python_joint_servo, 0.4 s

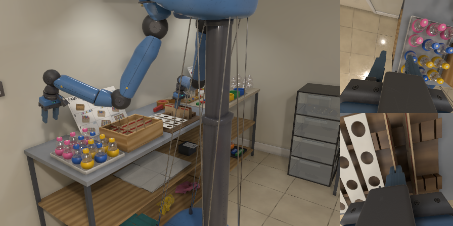R joints 37 14 73 9 -75 -37, 488 -479 95, 26 -1 -97, -2 -100 0, 2. L joints 40 23 94 13 -101 -35, 520 519 291, 34 0 -94, 0 -100 0, 44. Torso joints 845. Base. Camera -754 1197 740, 58 -75 -32, -79 -61 -3
right.servo_j([0.642, 0.238, 1.277, 0.155, -1.302, -0.648])
right.gripper.move(0.002)
left.servo_j([0.697, 0.398, 1.647, 0.230, -1.769, -0.616])
left.gripper.move(0.044)
torso.move(0.845)
base.move(0.000, 0.000, 0.000)

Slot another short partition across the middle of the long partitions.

right.servo_j([0.627, 0.210, 1.517, 0.146, -1.508, -0.600])
right.gripper.move(0.000)
left.servo_j([0.698, 0.399, 1.646, 0.230, -1.768, -0.617])
